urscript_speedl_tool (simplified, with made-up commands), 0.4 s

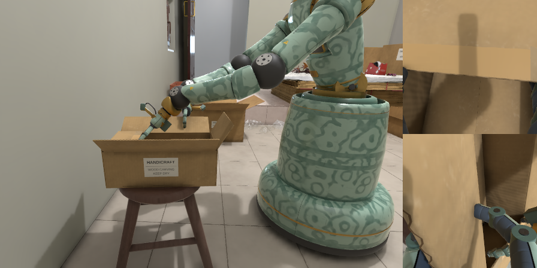R -52 214 736, -3 64 -77, -2 -77 -64, 0, tips 0 -2 95, 0 6 96. L -176 226 623, -67 71 -23, -14 18 97, 83, tips 0 50 96, 0 -50 96. Camera 613, 1 31 95, 100 -2 0

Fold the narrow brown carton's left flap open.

right: speedl(in_tool([0.000, 0.000, 0.000, 0.00, 0.00, 0.00]), a=5)
right: rq_move(255)
right: set_thumb([0.000, 0.000, 0.000])
right: set_index([0.000, 0.000, 0.000])
left: speedl(in_tool([0.067, -0.009, -0.035, 0.02, 0.04, 0.00]), a=5)
left: rq_move(0)
left: set_thumb([0.000, 0.000, 0.000])
left: set_index([0.000, 0.000, 0.000])
